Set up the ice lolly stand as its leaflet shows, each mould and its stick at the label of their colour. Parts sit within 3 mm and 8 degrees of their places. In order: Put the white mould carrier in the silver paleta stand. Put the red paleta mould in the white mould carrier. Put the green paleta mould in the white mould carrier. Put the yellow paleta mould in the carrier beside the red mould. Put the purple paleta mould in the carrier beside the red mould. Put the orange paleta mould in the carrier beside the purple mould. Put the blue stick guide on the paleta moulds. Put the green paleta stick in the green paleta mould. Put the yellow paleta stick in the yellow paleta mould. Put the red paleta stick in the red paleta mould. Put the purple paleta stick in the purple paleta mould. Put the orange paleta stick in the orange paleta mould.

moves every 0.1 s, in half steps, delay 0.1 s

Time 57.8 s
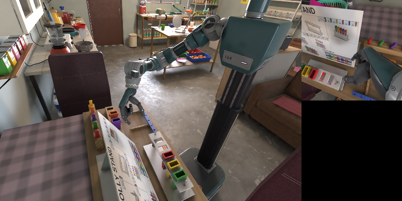C534 R489616390551576461415538463038t515510624i514583625m506544574r490540566l479539560e523588491

R425498577490500526500
R427502575488500532500
R430508574485500535500
R436522568486502533500
R445536556487502529500
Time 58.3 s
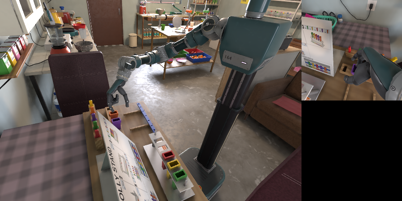C534 R468618410531582452409512461038t515510624i514583625m506544574r490540566l479539560e526583507

R465548536493500519500
R486546516497500509500
R499530504
hold
hold
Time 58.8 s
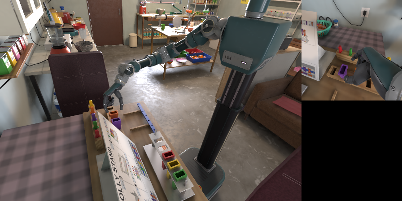C534 R461627416522583448408500461038t515510624i514583625m506544574r490540566l479539560e531585511

hold
R508514490
R511528481
R514538473
R512538473499500502500
R514538475
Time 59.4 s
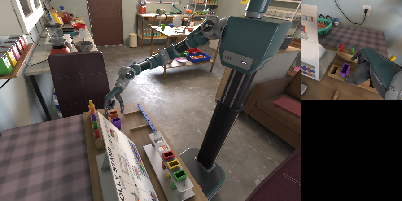C534 R462632413522583448408500462038t515510624i514583625m506544574r490540566l479539560e532588508

R511530481
R506516489
R504504495
hold
hold
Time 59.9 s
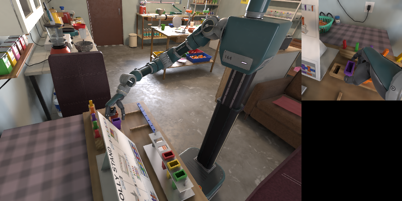C534 R464639409521583448408499461038t515510624i514583625m506544574r490540566l479539560e533591504

Rt500505500i500495500
hold
Ri501495500
Rt500504500i501495500
Rt500504500i500495500
Ri500495500
